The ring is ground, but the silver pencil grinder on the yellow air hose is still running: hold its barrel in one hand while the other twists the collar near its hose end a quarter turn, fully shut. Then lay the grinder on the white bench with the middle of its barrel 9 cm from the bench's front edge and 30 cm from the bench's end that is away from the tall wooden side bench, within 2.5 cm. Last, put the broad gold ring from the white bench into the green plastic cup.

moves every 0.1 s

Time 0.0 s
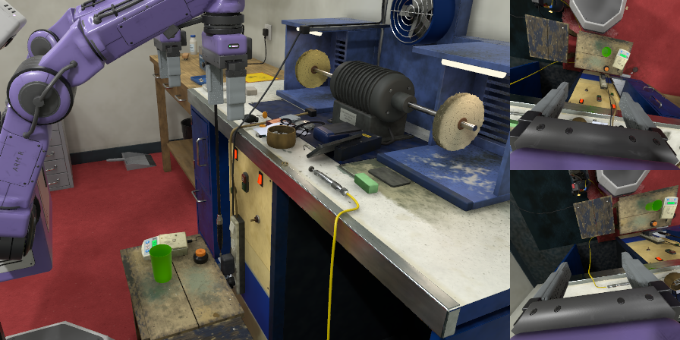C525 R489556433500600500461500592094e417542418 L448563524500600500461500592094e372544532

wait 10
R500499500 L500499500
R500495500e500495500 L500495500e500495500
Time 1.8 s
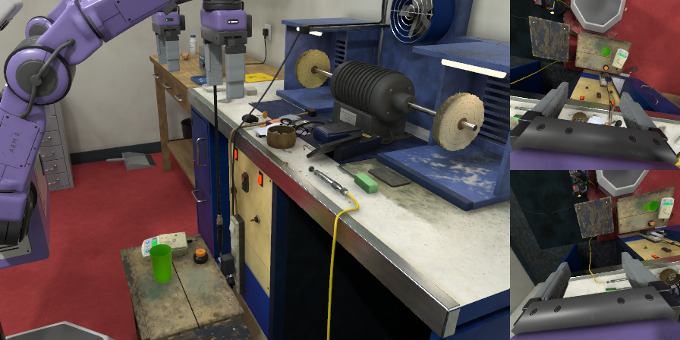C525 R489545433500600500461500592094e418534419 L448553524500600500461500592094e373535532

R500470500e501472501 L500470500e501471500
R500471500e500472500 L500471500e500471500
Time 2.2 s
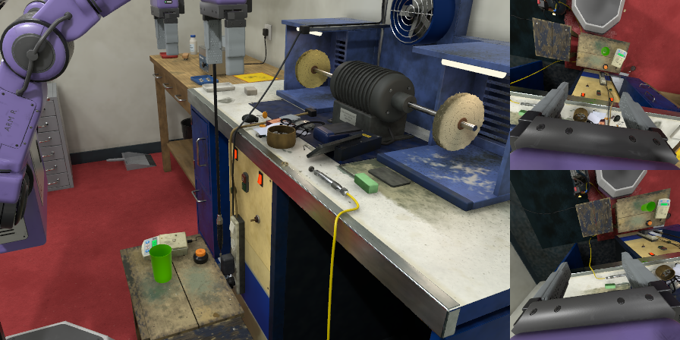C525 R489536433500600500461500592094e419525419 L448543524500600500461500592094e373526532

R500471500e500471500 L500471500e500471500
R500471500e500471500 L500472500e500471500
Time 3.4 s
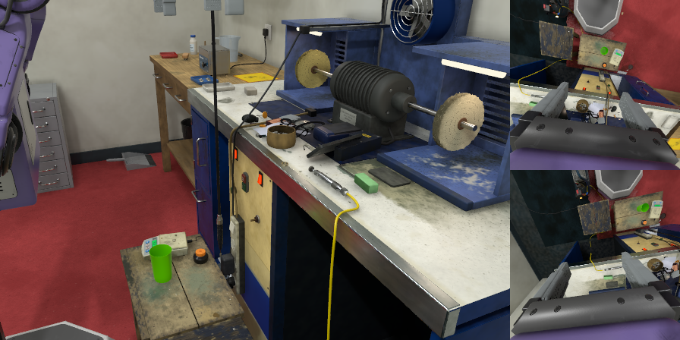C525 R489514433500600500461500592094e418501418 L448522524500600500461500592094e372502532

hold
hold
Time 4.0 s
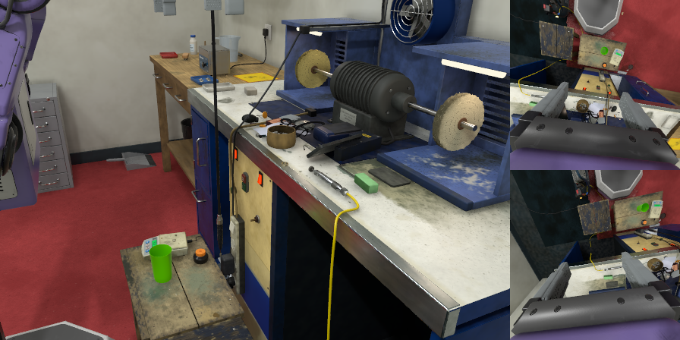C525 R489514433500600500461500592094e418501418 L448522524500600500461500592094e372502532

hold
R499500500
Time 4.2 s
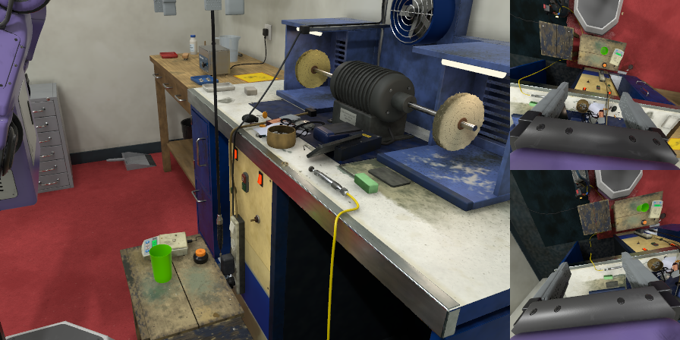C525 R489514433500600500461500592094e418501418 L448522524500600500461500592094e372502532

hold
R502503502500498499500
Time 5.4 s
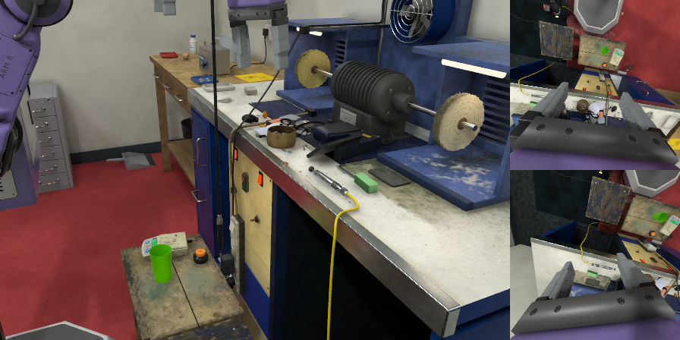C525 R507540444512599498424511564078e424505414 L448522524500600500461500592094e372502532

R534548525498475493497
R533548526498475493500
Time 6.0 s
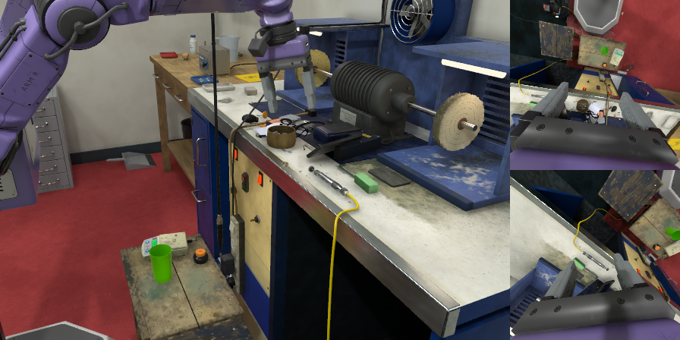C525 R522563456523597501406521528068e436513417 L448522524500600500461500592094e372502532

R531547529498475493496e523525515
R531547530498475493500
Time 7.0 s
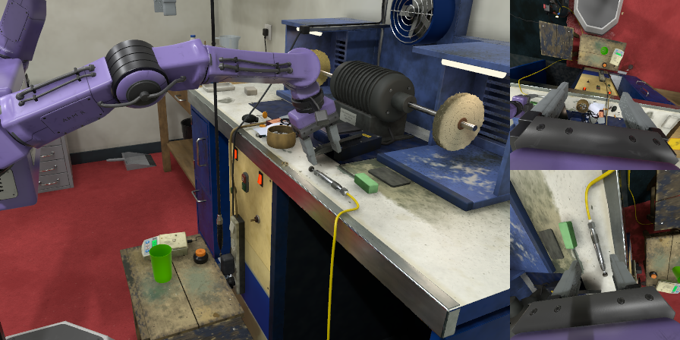C525 R544597479533593514413536466054e452540431 L448522524500600500461500592094e372502532

hold
R502504503
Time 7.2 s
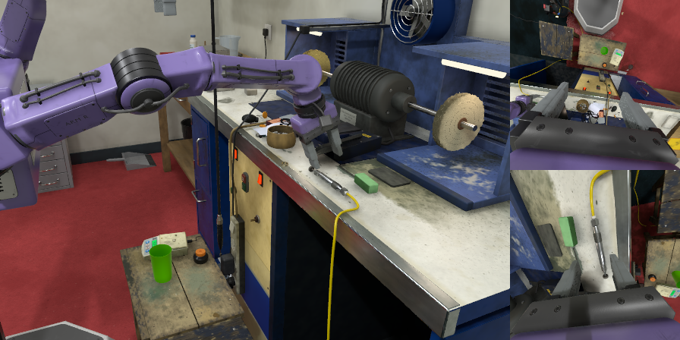C525 R545600481534593515415537462054e453543432 L448522524500600500461500592094e372502532

hold
hold
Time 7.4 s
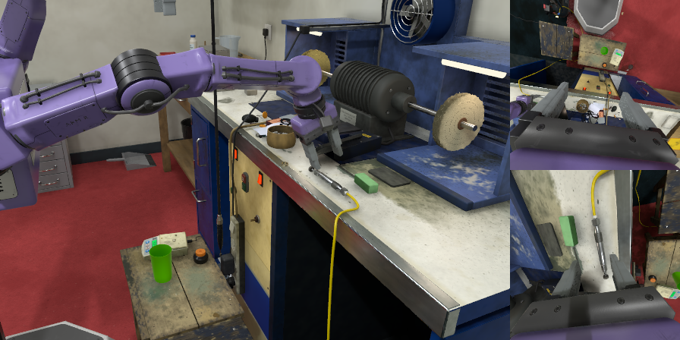C525 R545600481535593516416538462054e453543432 L448522524500600500461500592094e372502532

R500500500
hold
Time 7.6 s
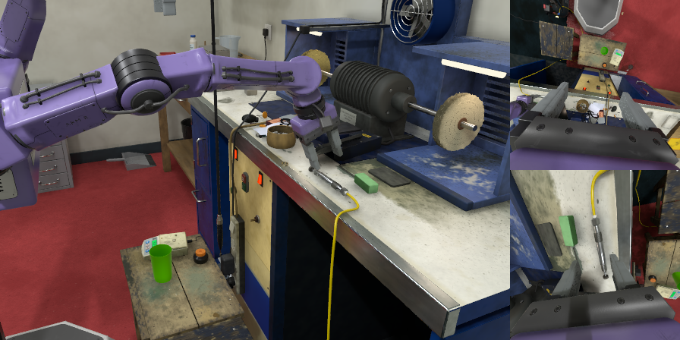C525 R545600481535593516416538462054e453543432 L448522524500600500461500592094e372502532

hold
hold
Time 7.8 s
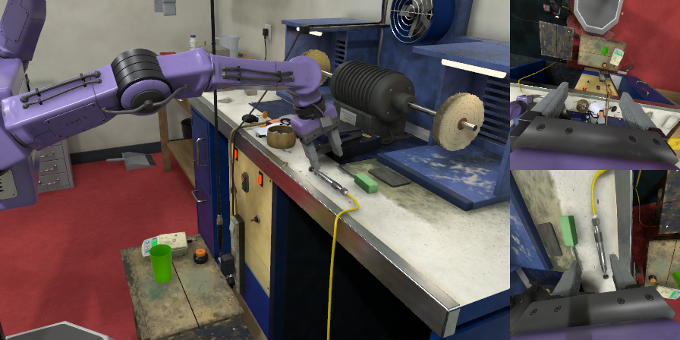C525 R545600481535593516416538462054e453543432 L448522524500600500461500592094e372502532

hold
hold
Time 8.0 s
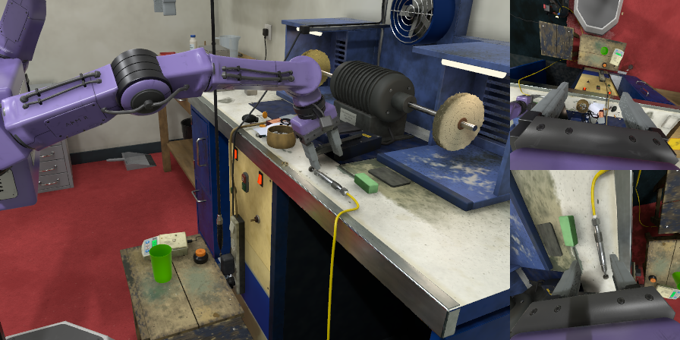C525 R545600481535593515416538462054e453543432 L448522524500600500461500592094e372502532

hold
hold
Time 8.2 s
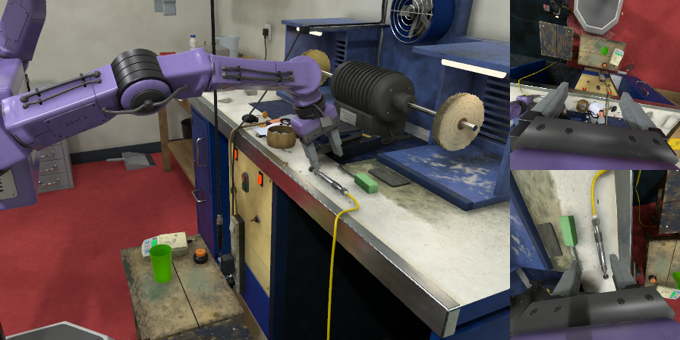C525 R545600481535593515416538462054e453543432 L448522524500600500461500592094e372502532

hold
hold
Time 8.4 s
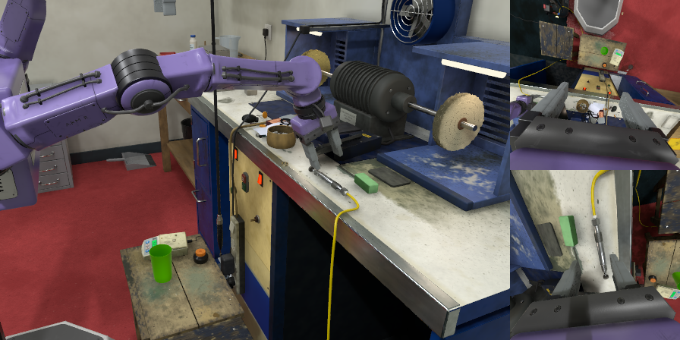C525 R545600481535593515416538462054e453543432 L448522524500600500461500592094e372502532

hold
hold
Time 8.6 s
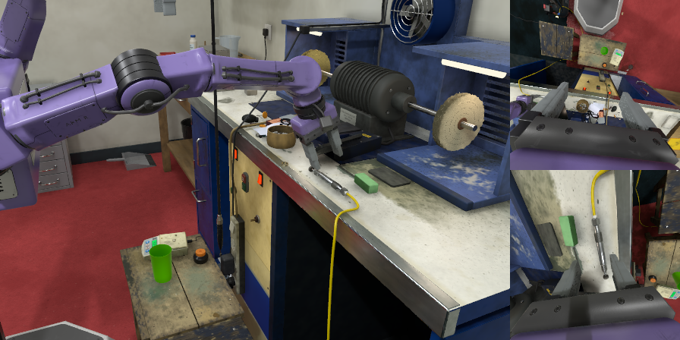C525 R545600481535593515416538462054e453543432 L448522524500600500461500592094e372502532

hold
hold
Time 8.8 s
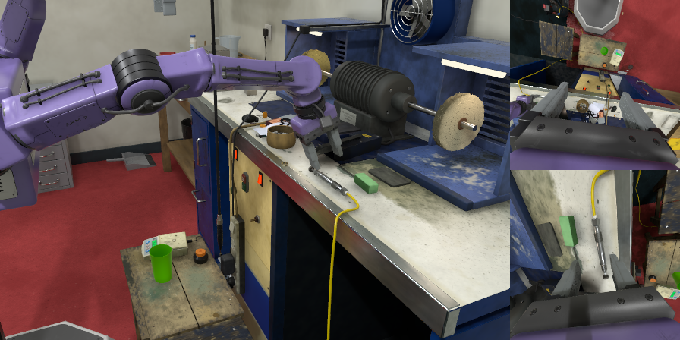C525 R545600481535593515416538462054e453543432 L448522524500600500461500592094e372502532

hold
hold
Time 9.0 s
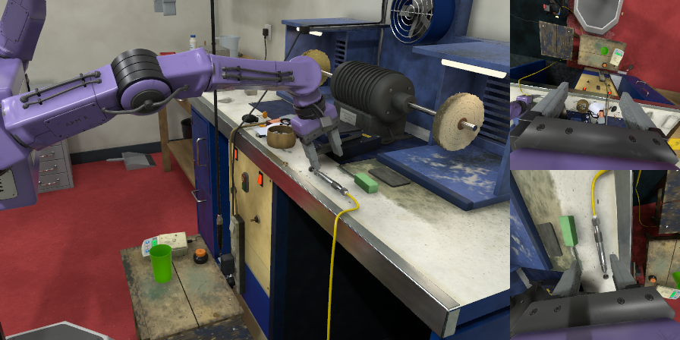C525 R545600481535593515416538462054e453543432 L448522524500600500461500592094e372502532

hold
hold
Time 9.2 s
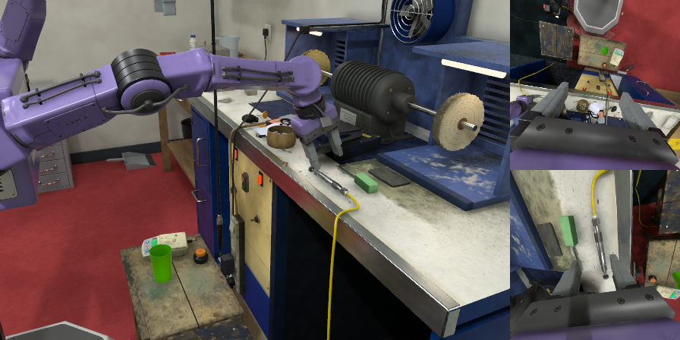C525 R545600481535593515416538462054e453543432 L448522524500600500461500592094e372502532

hold
hold
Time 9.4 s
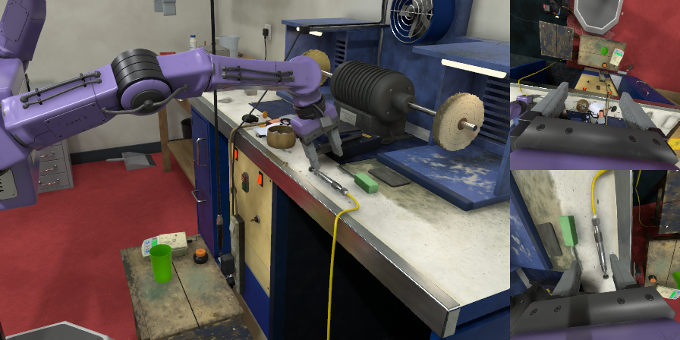C525 R545600481535593515416538462054e453543432 L448522524500600500461500592094e372502532

hold
hold
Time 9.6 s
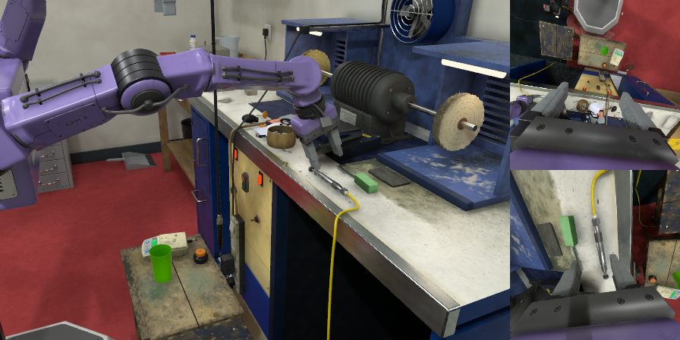C525 R545600481535593515416538462054e453543432 L448522524500600500461500592094e372502532

hold
hold
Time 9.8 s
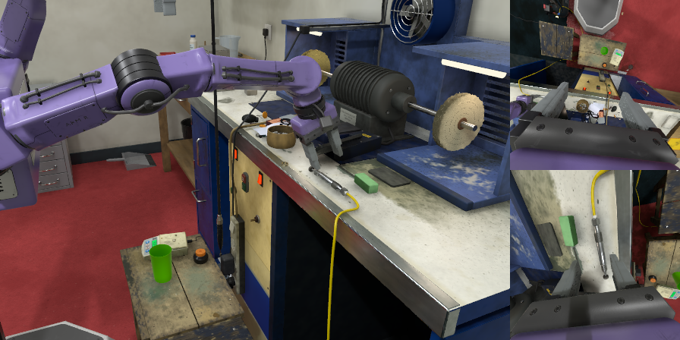C525 R545600481535593515416538462054e453543432 L448522524500600500461500592094e372502532

hold
hold
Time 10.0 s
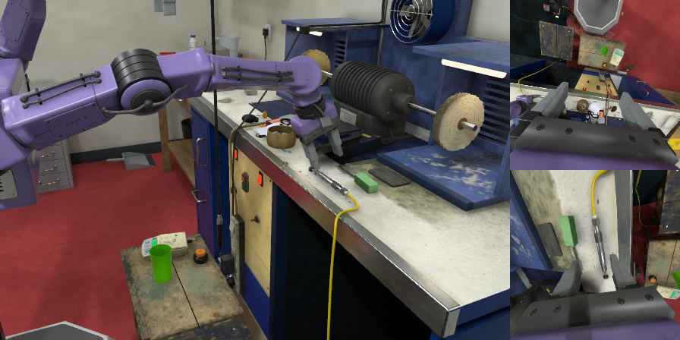C525 R545600481535593515416538462054e453543432 L448522524500600500461500592094e372502532

hold
hold
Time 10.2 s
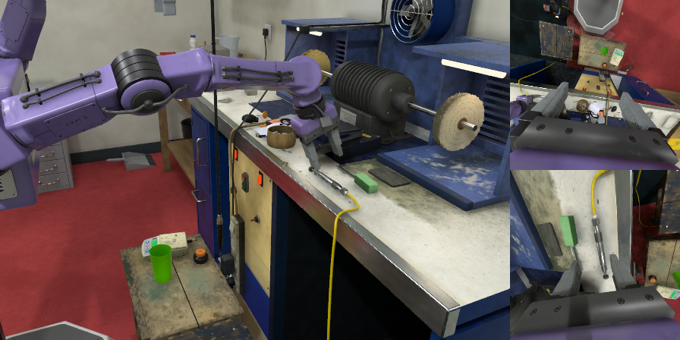C525 R545600481535593515416538462054e453543432 L448522524500600500461500592094e372502532

hold
hold
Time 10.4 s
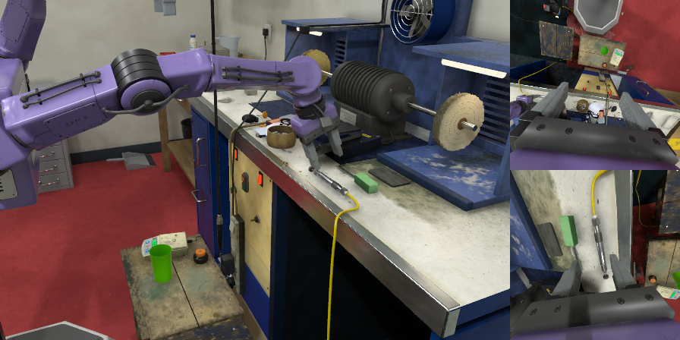C525 R545600481535593515416538462054e453543432 L448522524500600500461500592094e372502532

R500506501500499501500
R499513501499499502484
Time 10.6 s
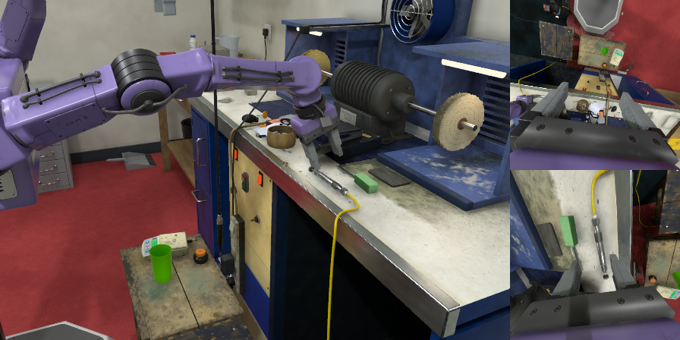C525 R545600481535593516416538462054e453543432 L448522524500600500461500592094e372502532

R499523502499499503500
R499530503498499503489
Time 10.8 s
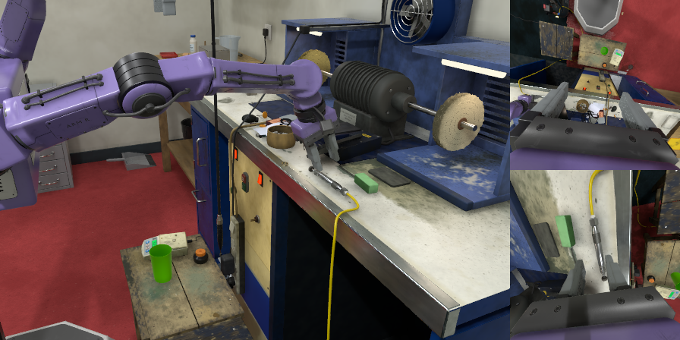C525 R545603482533593515415536461038e453545433 L448522524500600500461500592094e372502532

R501530503499499503500
R502526503
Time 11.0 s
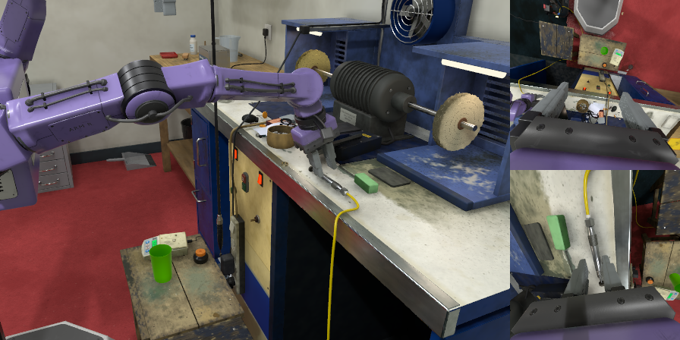C525 R545608482531594515415534460028e454549435 L448522524500600500461500592094e372502532

R503519502
R501514501499500501496
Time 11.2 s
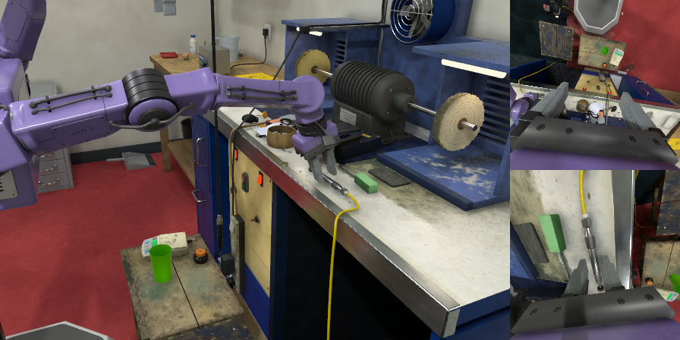C525 R546612482530594515415534460028e454552436 L448522524500600500461500592094e372502532

R496509498498500503500
R490506496497500506496 L500501499
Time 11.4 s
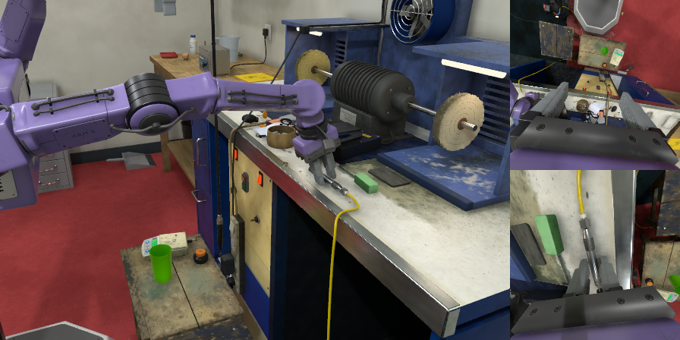C525 R545613482529595514414532460024e454554437 L448522524500600500461500592094e372502532

R485504493496500508500 L503506495498499498500
R481504491495500510500 L507513490496498496500
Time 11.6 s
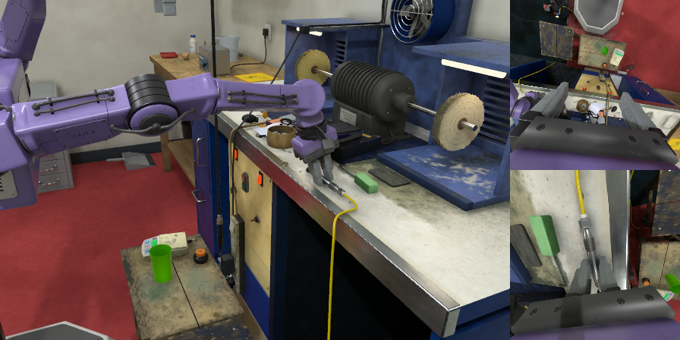C525 R544614482526596512413529459019e454554437 L448522523500600500461500592094e372502532

R481504491495500510500 L515525480492497491500
R483503492496500509500 L522535471489496487493
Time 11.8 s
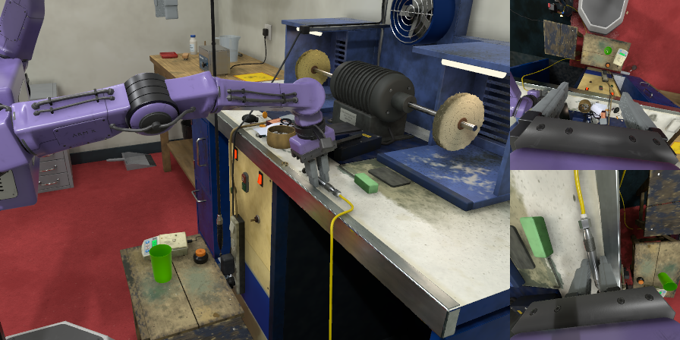C525 R541614480521597510412523458019e454554437 L449525521503600496459505591094e370501532

L528542465486495484500
R493502497498500504481 L531545462485494482495
